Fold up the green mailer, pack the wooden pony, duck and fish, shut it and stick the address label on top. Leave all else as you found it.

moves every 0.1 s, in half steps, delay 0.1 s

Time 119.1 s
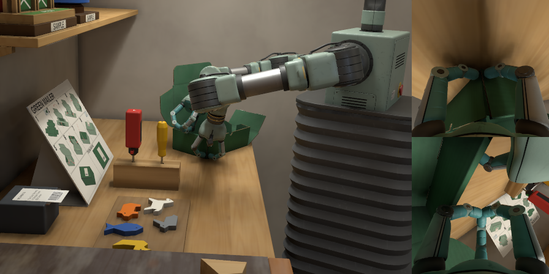C515 R482618699457571444457430443000t500495630i506506632m494506632e574568754 L507640695487595528408499461014t500516630i510494630m486492631e502568611

hold
R504516497491500504500
R504498499491502506500 Lm503499499
R507480503m503497498
R512466508493502505500i498499499 Lm502499500
R527456521t500497501i500500499m501499499
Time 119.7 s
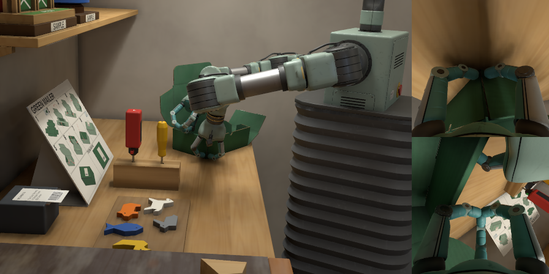C515 R482618700456570444457429445000t500493631i506505632m493505632e575568755 L506640695487595528408499461014t500516630i510494630m487491631e502568611

R544456538t500494501i505504500m497502500
R563462563t500493501i508505501m494504500
R575468581t500494501i508505501m493504501 Lm500501500
R581476592 Lm499501500
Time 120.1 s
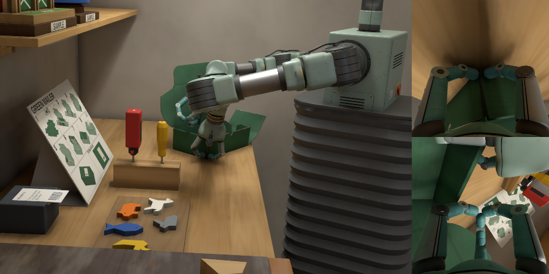C515 R488611705455568443458427446009t500486632i510508632m491506632e581566763 L506640695487595528408499461013t500516630i510494630m488490631e502568611

R578482587i502501500m497501500
R556488558m499500500 Lm499501500
R530492529i499499500
Rt500501500
